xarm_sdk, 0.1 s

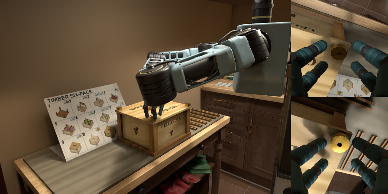R 564 -172 200, -9 -1 -100, 8 -100 0, 35, tips 19 -26 131, 19 26 131, -19 26 131, -19 -26 131. L 419 146 215, 8 1 -100, -6 100 0, 35, tips 19 26 131, 19 -25 131, -19 -26 132, -19 26 131. Base. Camera 16 906 533, 48 -83 -27, -87 -49 -3
right.set_servo_cartesian([564.4, -172.5, 199.5, -179.9, 5.3, 4.6])
right.set_gripper_position(268)
right.move_thumb(18.7, -25.7, 131.0)
right.move_index(18.6, 25.7, 131.0)
right.move_middle(-18.6, 26.2, 131.2)
right.move_ring(-18.6, -26.2, 131.2)
left.set_servo_cartesian([418.7, 145.8, 215.3, 180.0, 4.8, -176.7])
left.set_gripper_position(263)
left.move_thumb(18.5, 25.5, 131.3)
left.move_index(18.6, -25.2, 130.8)
left.move_middle(-18.6, -26.5, 131.5)
left.move_ring(-18.6, 26.2, 131.3)
base.move(0.0, 0.0, 0.0)

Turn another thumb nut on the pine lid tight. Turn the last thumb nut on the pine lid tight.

right.set_servo_cartesian([567.9, -182.4, 198.9, -180.1, 4.8, 40.1])
right.set_gripper_position(267)
right.move_index(18.6, 25.8, 131.0)
right.move_middle(-18.6, 26.1, 131.2)
right.move_ring(-18.6, -26.1, 131.1)
left.set_servo_cartesian([435.1, 145.6, 215.2, 180.0, 4.8, -174.2])
left.set_gripper_position(260)
left.move_thumb(18.5, 25.9, 131.3)
left.move_middle(-18.6, -26.5, 131.2)
left.move_ring(-18.6, 25.8, 131.4)
base.move(0.1, -0.3, 0.0)
